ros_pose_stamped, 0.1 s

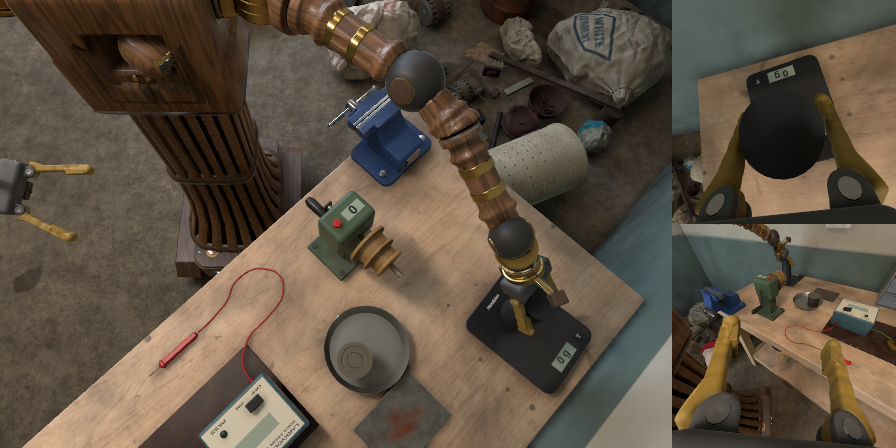R 409 -67 291, 13 94 -30, 93 -22 -28, 100. L 555 757 125, 45 47 -76, 72 -69 0, 72. Camera 721 367 1057, -34 0 -94, -1 100 0
right_pose: {position: {x: 0.4086, y: -0.0670, z: 0.2908}, orientation: {x: -0.682, y: -0.431, z: -0.383, w: 0.451}}
right_gripper: {position: 0.1000}
left_pose: {position: {x: 0.5551, y: 0.7567, z: 0.1251}, orientation: {x: -0.864, y: -0.367, z: -0.319, w: 0.134}}
left_gripper: {position: 0.0723}

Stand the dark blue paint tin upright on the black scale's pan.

right_pose: {position: {x: 0.4082, y: -0.0675, z: 0.2909}, orientation: {x: -0.682, y: -0.430, z: -0.384, w: 0.450}}
left_pose: {position: {x: 0.5541, y: 0.7568, z: 0.1086}, orientation: {x: -0.864, y: -0.367, z: -0.319, w: 0.134}}
left_gripper: {position: 0.0629}
